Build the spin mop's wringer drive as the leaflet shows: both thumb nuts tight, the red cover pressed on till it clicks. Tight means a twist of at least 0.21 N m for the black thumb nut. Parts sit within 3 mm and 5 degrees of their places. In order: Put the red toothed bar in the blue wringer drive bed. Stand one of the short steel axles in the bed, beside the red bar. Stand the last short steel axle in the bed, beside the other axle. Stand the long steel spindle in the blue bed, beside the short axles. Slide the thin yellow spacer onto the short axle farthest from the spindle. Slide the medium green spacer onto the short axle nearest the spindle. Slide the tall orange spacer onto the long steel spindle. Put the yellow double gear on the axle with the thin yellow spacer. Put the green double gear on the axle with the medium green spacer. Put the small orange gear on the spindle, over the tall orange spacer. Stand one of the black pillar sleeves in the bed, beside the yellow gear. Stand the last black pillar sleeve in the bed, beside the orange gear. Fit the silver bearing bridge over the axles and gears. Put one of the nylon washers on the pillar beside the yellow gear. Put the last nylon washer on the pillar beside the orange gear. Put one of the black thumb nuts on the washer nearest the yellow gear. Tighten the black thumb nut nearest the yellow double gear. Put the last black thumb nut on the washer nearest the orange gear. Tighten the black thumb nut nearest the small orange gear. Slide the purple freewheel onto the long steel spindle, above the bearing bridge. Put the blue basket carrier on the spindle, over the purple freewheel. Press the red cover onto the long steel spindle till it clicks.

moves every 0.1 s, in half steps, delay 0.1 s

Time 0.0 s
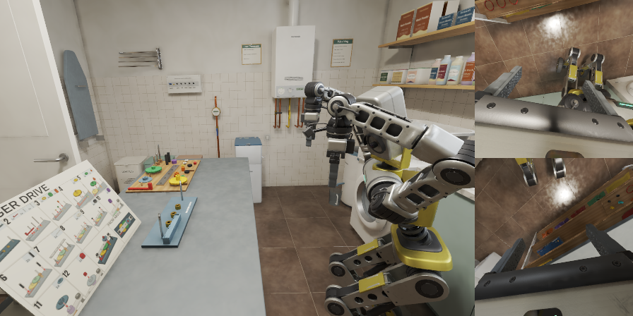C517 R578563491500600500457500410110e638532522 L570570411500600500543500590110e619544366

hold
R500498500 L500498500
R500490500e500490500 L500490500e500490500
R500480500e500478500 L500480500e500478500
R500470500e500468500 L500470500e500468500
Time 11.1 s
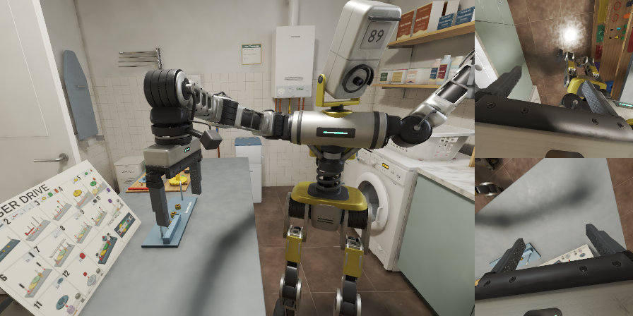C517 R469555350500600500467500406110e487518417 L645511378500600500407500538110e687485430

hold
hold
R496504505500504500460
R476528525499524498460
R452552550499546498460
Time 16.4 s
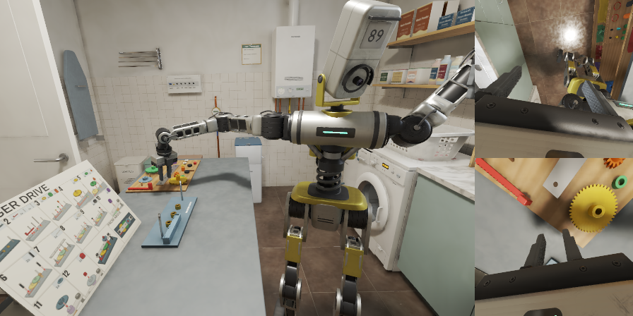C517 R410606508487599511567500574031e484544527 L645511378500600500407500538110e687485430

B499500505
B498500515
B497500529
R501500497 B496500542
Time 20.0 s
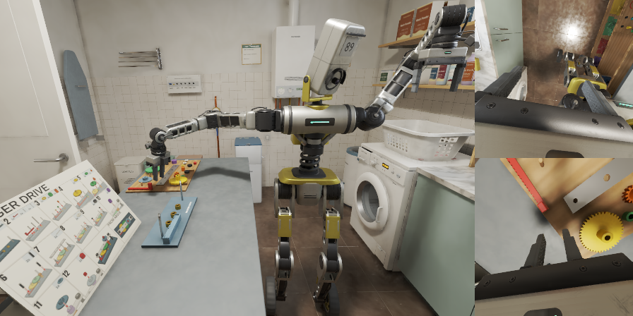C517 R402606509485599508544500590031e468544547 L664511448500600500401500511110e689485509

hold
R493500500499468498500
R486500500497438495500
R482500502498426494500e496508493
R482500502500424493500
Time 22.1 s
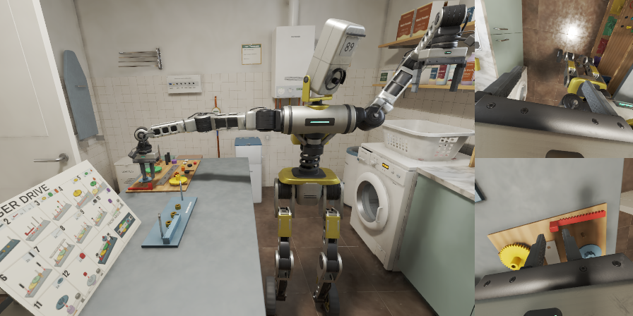C517 R389606512500600500400500507031e459544528 L664511448500600500401500511110e689485509

hold
R499500498
hold
hold
hold
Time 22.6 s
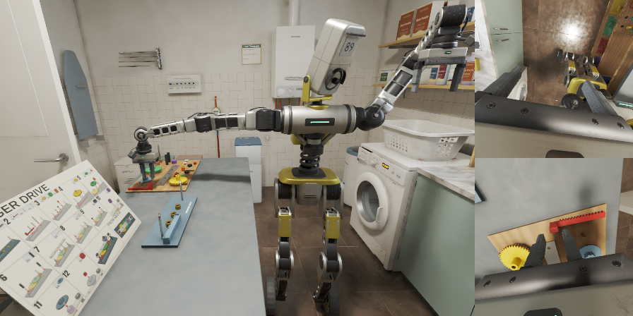C517 R389606512500600500400500507031e459544528 L664511448500600500401500511110e689485509

R500526500502502499500
R501548502502504499500
R498548501
R498538501
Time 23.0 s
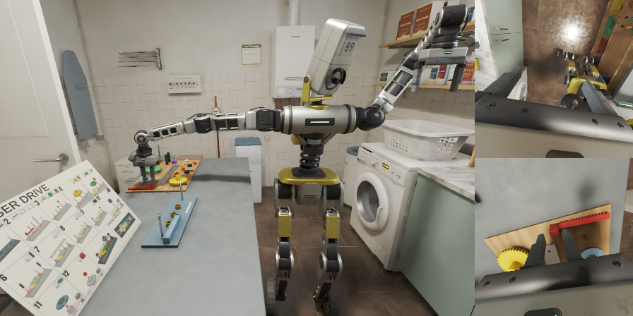C517 R389612512500600501400500508031e459544526 L664511448500600500401500511110e689485509

R500524500
R500514500
hold
hold
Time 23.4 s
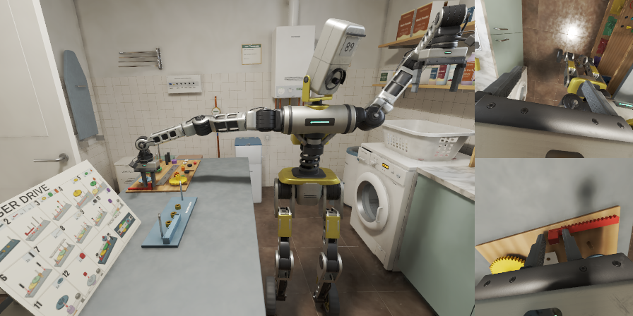C517 R389618512500600500400500509031e458546523 L664511448500600500401500511110e689485509

hold
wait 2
R501502502
hold
R501500502
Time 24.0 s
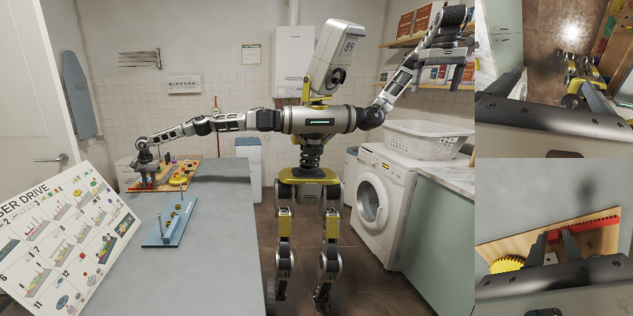C517 R389618512500600500400500509031e458546523 L664511448500600500401500511110e689485509

hold
hold
R500500500500500500469
hold
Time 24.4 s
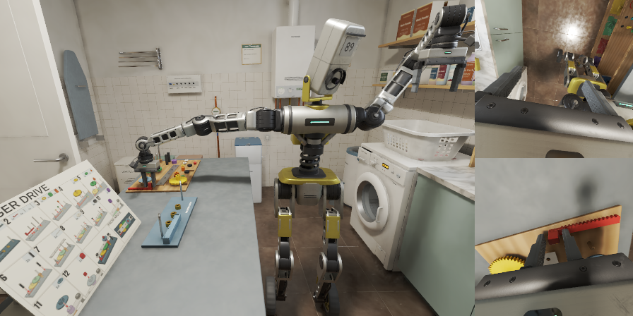C517 R389618512500600500400500508031e458546524 L664511448500600500401500511110e689485509

hold
hold
R500496500
R500482500
R500460500
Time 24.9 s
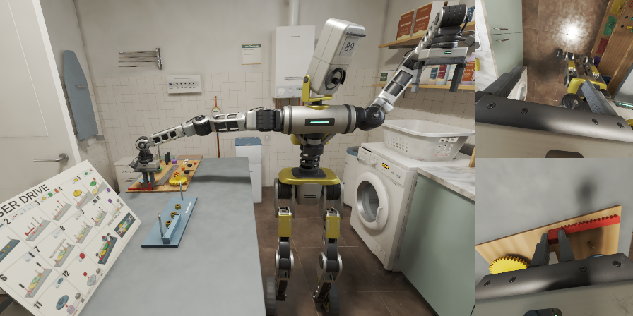C517 R389618512500600500400500508016e458546524 L664511448500600500401500511110e689485509

R501432497500502500500e505494523
R503410493500506500500
R508400483500512500500
R515404471500516500500
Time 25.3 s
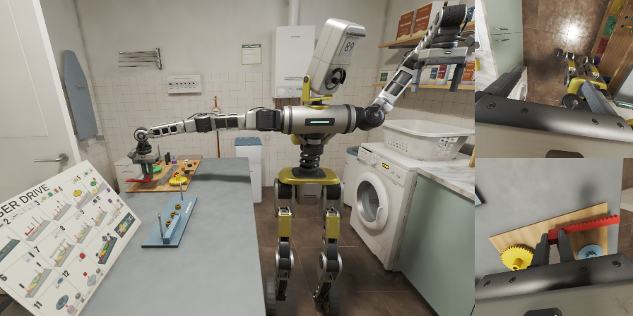C517 R389604511500600500401500510016e459544528 L664511448500600500401500511110e689485509

R526426445500526500500
R535452422500536500500
R540476407502542499500
R542492403499544498500e496504479
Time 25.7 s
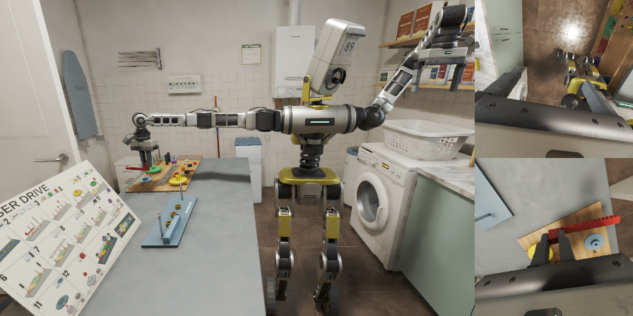C517 R394588501499600500404499529016e460541530 L664511448500600500401500511110e689485509

R543500401499544498500e494504476
R543500401499544498500e494500468
R544500402500546500500e490496463
R544500402500546500500e493496459
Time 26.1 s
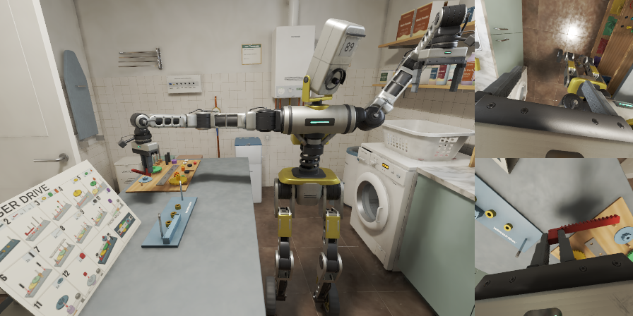C517 R403587480500600500419500558016e458541525 L664511448500600500401500511110e689485509

R544500402500546500500
R544500402500546500500
R544500402500544500500
R544500402498544501500
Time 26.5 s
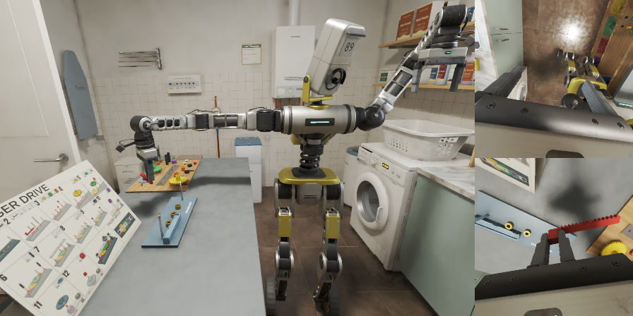C517 R413587458500600501443499582016e457540515 L664511448500600500401500511110e689485509

R543500401498546501500
R541500402499546498500
R542500403499546498500
R544500402500544500500e515488421 Le500500500
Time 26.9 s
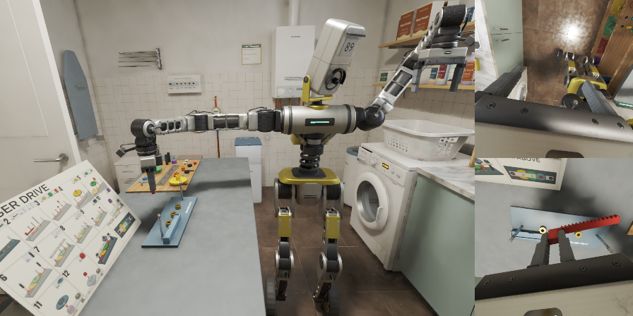C517 R422587437500600500473500596016e457539500 L664511448500600500401500511110e689485509

R544506402501544502500
R540512407498542501500
R531534430498528501500
R519546456500512500500
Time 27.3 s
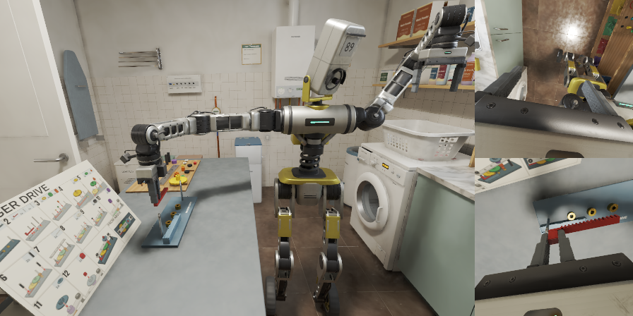C517 R431588416500600500505500600016e461537482 L664511448500600500401500511110e689485509

R509534480
R501514494
hold
hold
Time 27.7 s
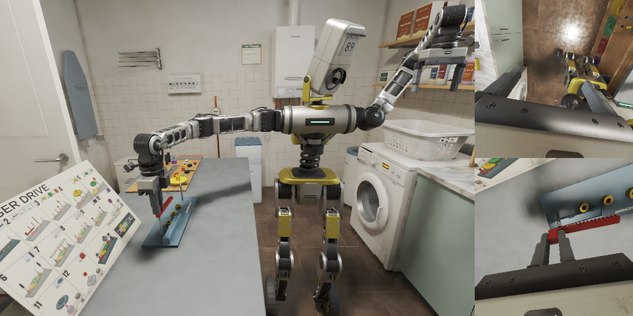C517 R434593411500600501511499599016e464539476 L664511449500600500401500511110e689485509

R517516501499492498500
R532522501497486499500
R525538503499490498500
R507540503
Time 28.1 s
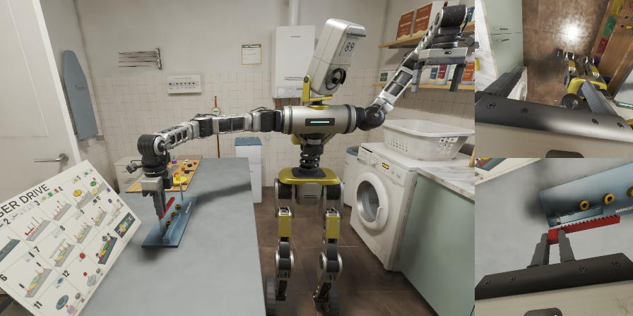C517 R437595410499600500506500600016e462540478 L664511448500600500401500511110e689485509

R500546500
R497552499
R496546500
R498534501
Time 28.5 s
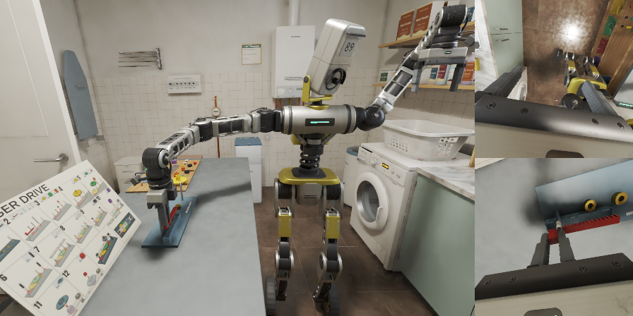C517 R438605411500600500505500600016e463543478 L664511448500600500401500511110e689485509

R500520500
R500512500
R503506501
R507504500
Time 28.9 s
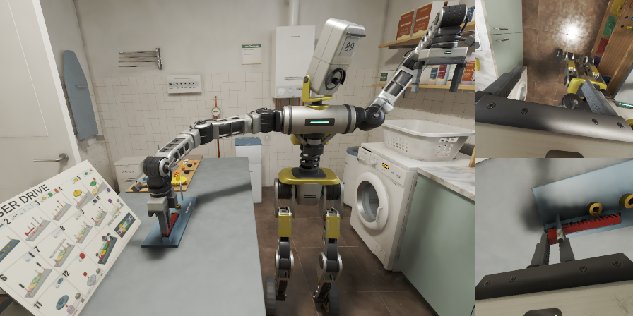C517 R438611411500600500505500600016e463545477 L664511448500600500401500511110e689485509

R507502500
R507502500
R504504500
R504506500
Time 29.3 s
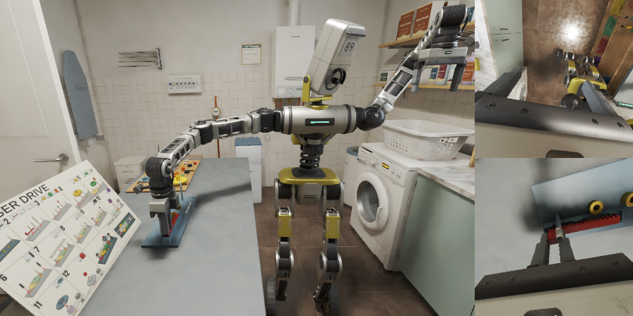C517 R439611411499600500505500600016e463545478 L664511448500600500401500511110e689485509

R500504500
R499502498
R497502499
hold
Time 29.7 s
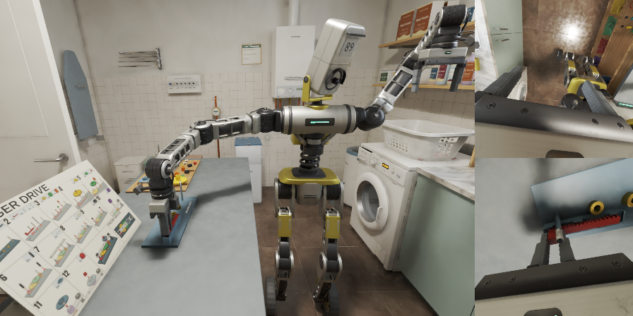C517 R439612411500600500505500600016e463546478 L664511448500600500401500511110e689485509

hold
R500502500500500500510
R500502500500500500509
R500500500
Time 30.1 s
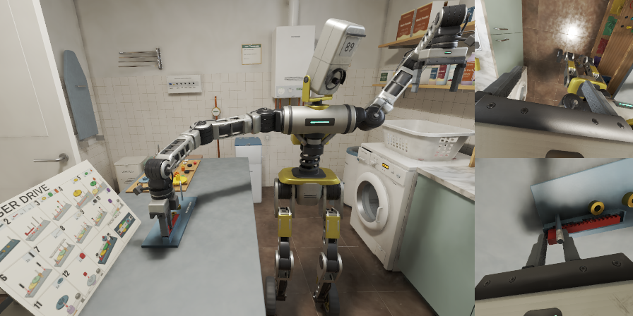C517 R439612411500600500505500600026e463546478 L664511448500600500401500511110e689485509

hold
R498474501
R496430505501500502500
R484406523500498504500
R464416547499498510500
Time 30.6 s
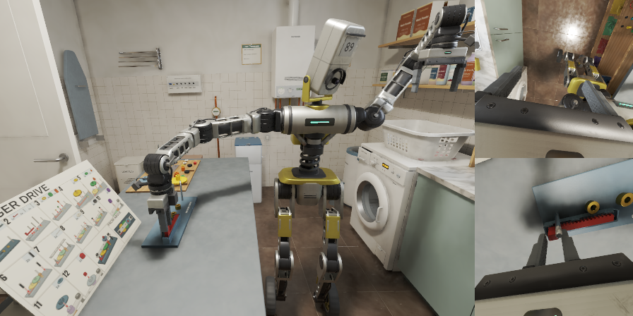C517 R438606411500600500505500600025e462543479 L664511448500600500401500511110e689485509

R447446573500498514500
R437474586502498518500
R433492591502498518500
R431498592500498519500
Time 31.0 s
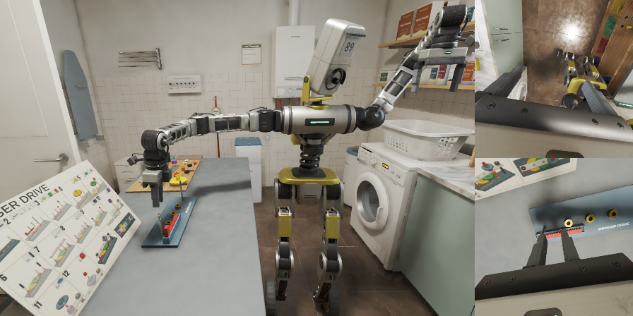C517 R428593425490599500503500600025e458540493 L664511448500600500401500511110e689485509

R431500592500498519500
R431500592501498521500
R431500592501498521500
R431498595500498519500
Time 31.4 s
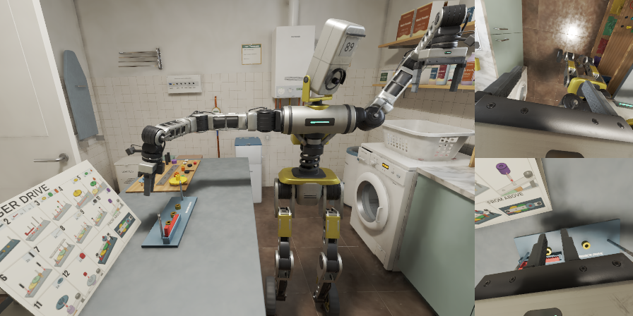C517 R413593445475597500502500600025e456540511 L664511448500600500401500511110e689485509

R431498595500498519500
R431498592500498519500e514508565 Le500500500
R431498592500498519500
R433498591500498519500
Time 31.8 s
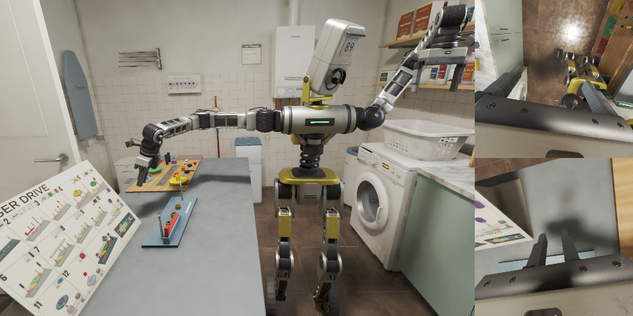C517 R398592465462592500500500600025e459540526 L664511448500600500401500511110e689485509

R432498594501498521500
R432498594499498520500
R432498594499498520500e517506541
R431498592499498520500e518510536
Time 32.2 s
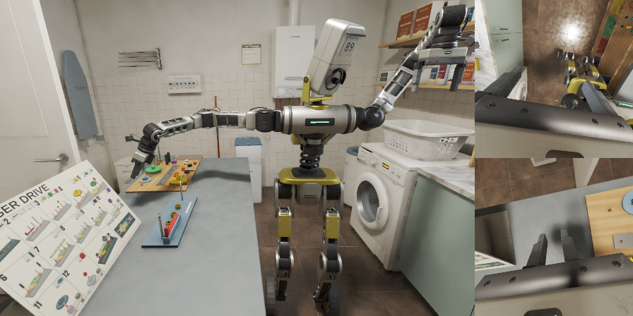C517 R384592485449586499498500600025e462541537 L664511448500600500401500511110e689485509

R433496591499498520500e514508529
R433498591500498519500e514508522
R436506589500498519500e505514511
R442520580500500514500e500516500
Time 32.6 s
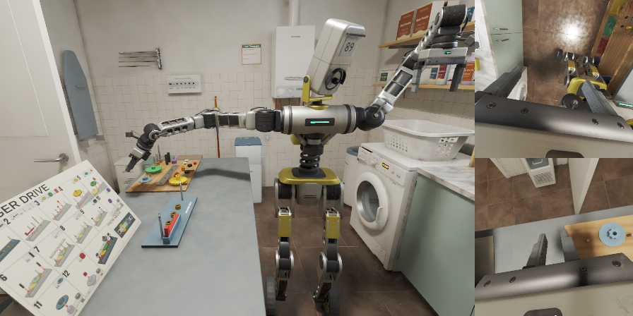C517 R369591506437578498496500600025e465543543 L664511448500600500401500511110e689485509

R459522558501500509500
R482512524
hold
hold
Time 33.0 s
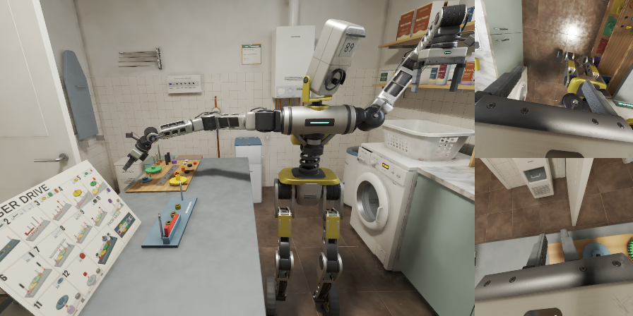C517 R360595518432573498496499600025e465545543 L664511448500600500401500511110e689485509

R500500500
B496500502
B484500507
B468500513
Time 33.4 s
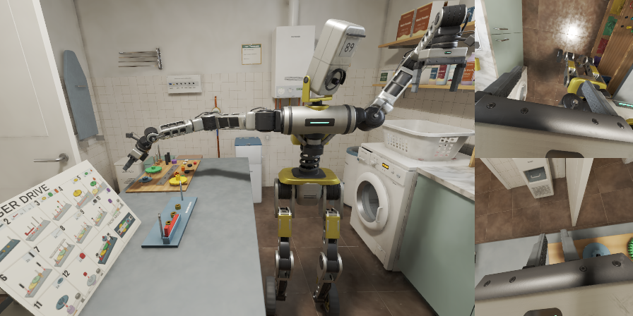C517 R360595518432573498496499600025e465545543 L664511448500600500401500511110e689485510

B455499518
B449499521
B453499520
B464500515
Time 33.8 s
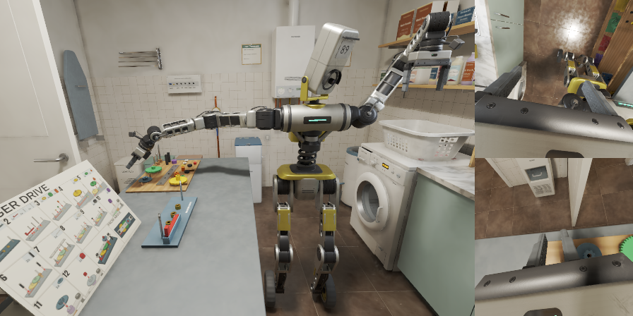C517 R362595524432573494491499600025e465545554 L669511470500600500400500506110e691485532

B481500508
R500500496500500500500 B496500497
B503499480
B505500462
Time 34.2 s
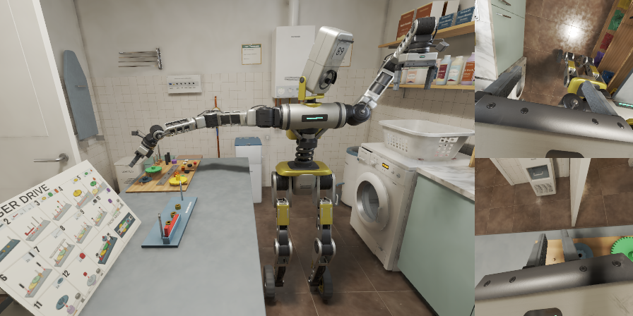C517 R363595529432573492488500599025e465545561 L671511482500600499400500503110e691485545

R499502506 L498500501 B504500448
R500500507 B504500439
L499500498 B504500437
B503500442
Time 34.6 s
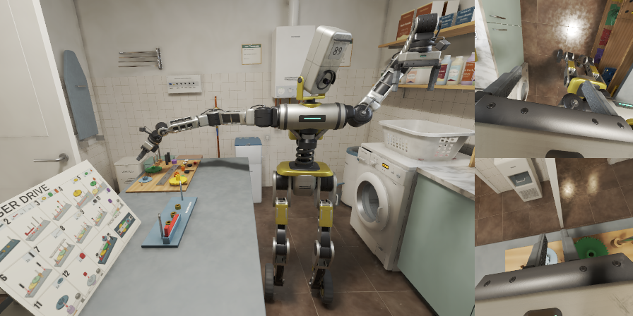C517 R363595559432573502503500600025e469545577 L661511469500600500402500517110e690485528

R500500500 B502499453
R500500500 B502499468
L501500502 B501500486
R500500493 L503500501
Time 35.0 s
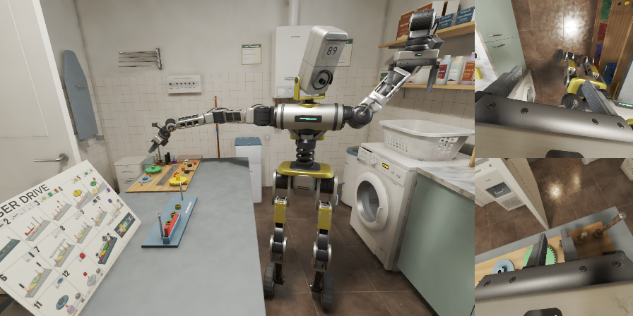C517 R368595591433573512517500599025e475545593 L649511458500600500405500531110e687485512

hold
R500500500
hold
hold
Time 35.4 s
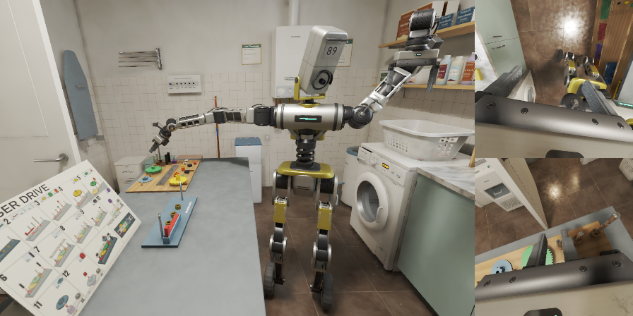C517 R368595591433573512517500598025e476545593 L650511458500600500405500532110e687485512

hold
R500498504
R500498507
R500500507
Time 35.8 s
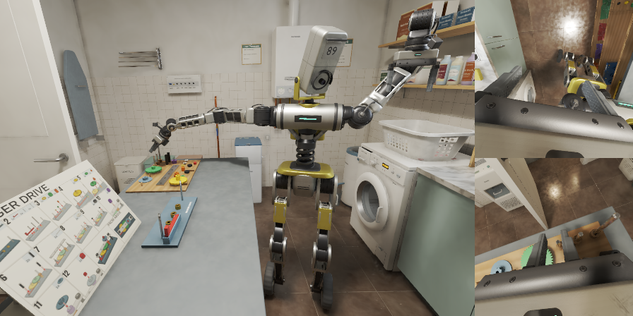C517 R368595591433573512517500598025e476545593 L649511458500600500405500532110e687485512

hold
hold
hold
R500528500
R499556498498500501500
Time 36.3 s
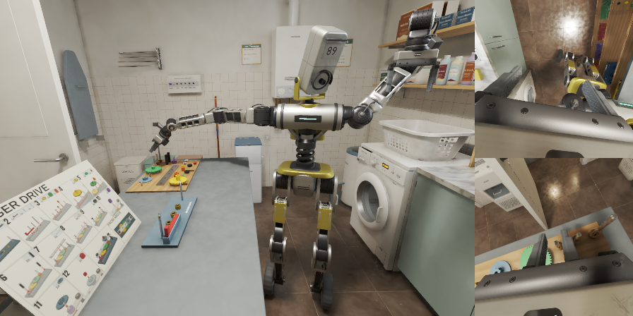C517 R368595592433573512518500598025e476545593 L649511458500600500405500532110e687485512

R499560498
R499548498
R500530500
R500516500
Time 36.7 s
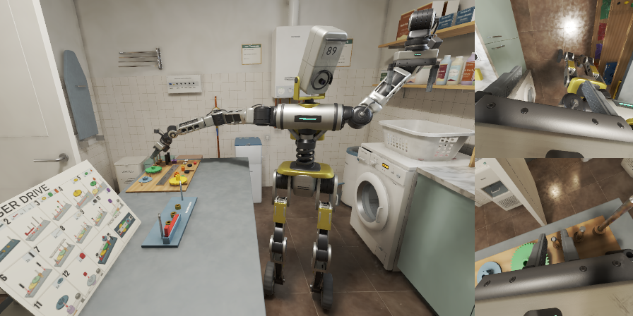C517 R368606592433573512518500598025e474548591 L649511458500600500405500532110e687485512

R500508500
hold
hold
hold
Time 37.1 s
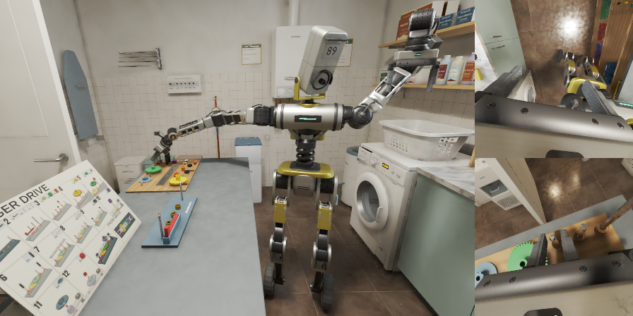C517 R367608592433573512518501598025e474549590 L649511458500600500405500532110e687485512

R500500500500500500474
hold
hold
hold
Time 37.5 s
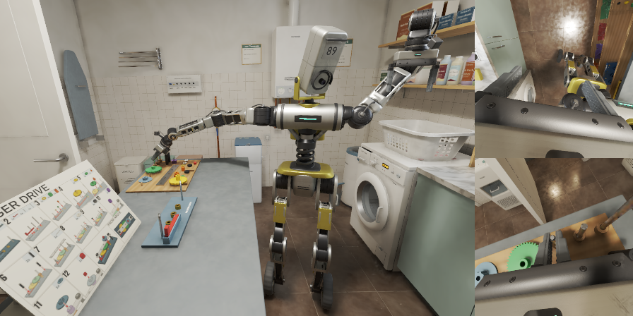C517 R367608592433573512518501598008e474549590 L649511458500600500405500532110e687485512

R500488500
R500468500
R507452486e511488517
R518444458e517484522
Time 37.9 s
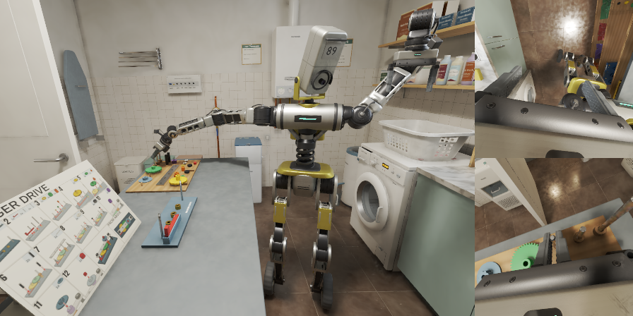C517 R368604591433573512517500598008e474547591 L649511458500600500405500532110e687485512

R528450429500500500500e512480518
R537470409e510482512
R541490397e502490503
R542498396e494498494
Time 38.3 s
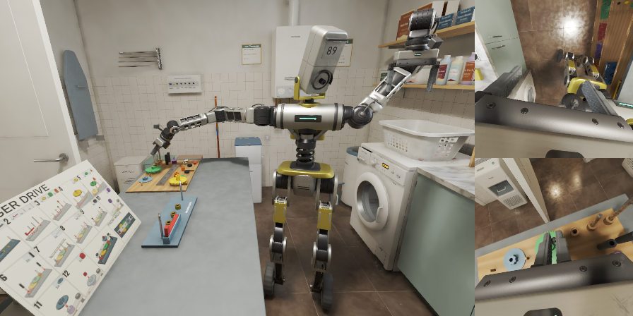C517 R374595575433573512518500598008e477544595 L649511458500600500405500532110e687485512

R542500396
R541500395
R541502395
R542500396
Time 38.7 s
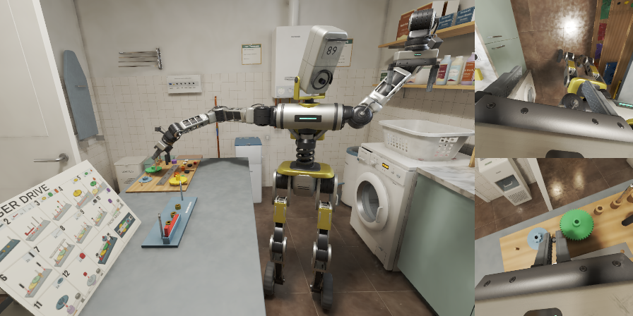C517 R383595553432573512518500598008e475543593 L649511458500600500405500532110e687485512

R542500396
R542500396
R542500396
R541500395
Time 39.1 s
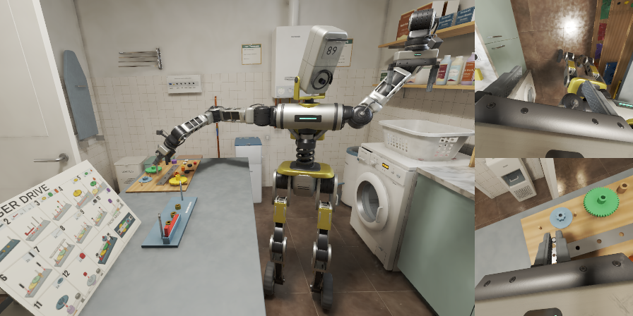C517 R392595530433573512518500598008e469542584 L649511458500600500405500532110e687485512

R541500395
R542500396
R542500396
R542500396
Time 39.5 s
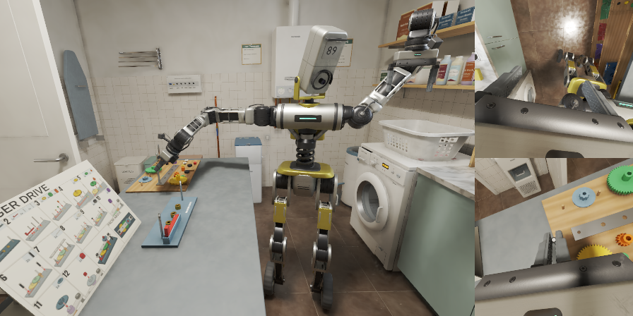C517 R401595508433573512518500598008e462541570 L649511458500600500405500532110e687485512

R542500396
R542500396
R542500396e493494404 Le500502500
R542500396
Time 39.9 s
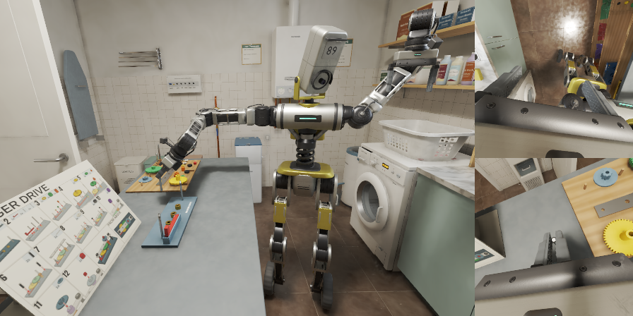C517 R411595485433573512518500598008e458541551 L649511458500600500405500532110e687485512

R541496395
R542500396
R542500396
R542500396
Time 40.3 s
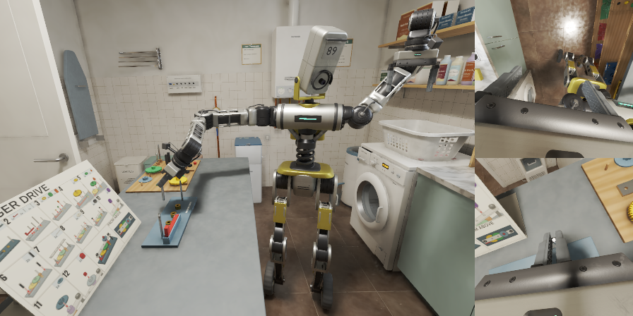C517 R419595463433573512518500598008e459541529 L649511458500600500405500532110e687485512

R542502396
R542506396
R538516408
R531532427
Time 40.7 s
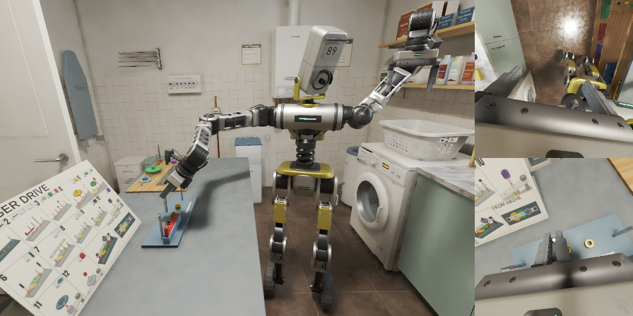C517 R428596440433573512518500598008e468543507 L649511458500600500405500532110e687485512

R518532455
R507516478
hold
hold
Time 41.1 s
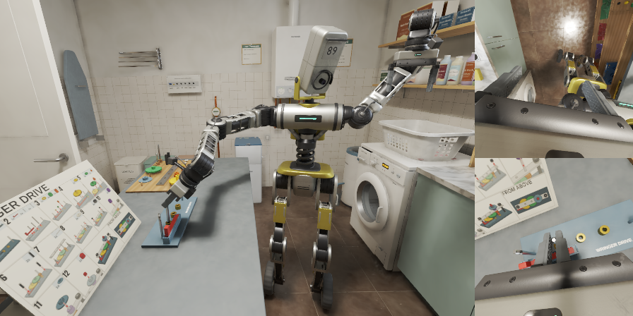C517 R432599432432572513518500598008e476546496 L650511458500600500405500532110e687485512

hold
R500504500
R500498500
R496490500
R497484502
